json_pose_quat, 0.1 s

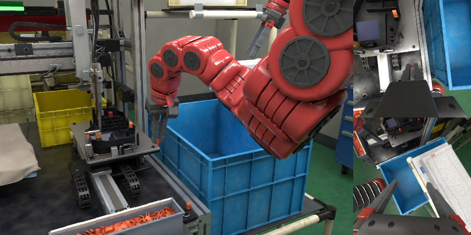R 683 -168 1198, 26 35 -90, 84 -54 3, 80. L 645 180 975, 35 -1 -94, -4 -100 0, 9. Camera -104 489 1304, 85 -42 -31, -44 -90 0
{"right": {"position": [0.683, -0.168, 1.198], "rotation": [0.094, -0.854, -0.470, -0.203], "gripper": 0.080}, "left": {"position": [0.645, 0.180, 0.975], "rotation": [0.004, 0.984, -0.018, 0.176], "gripper": 0.009}}

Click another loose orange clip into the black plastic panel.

{"right": {"position": [0.683, -0.169, 1.198], "rotation": [0.094, -0.854, -0.469, -0.203]}, "left": {"position": [0.684, 0.201, 1.015], "rotation": [0.000, 0.984, 0.003, 0.176], "gripper": 0.000}}
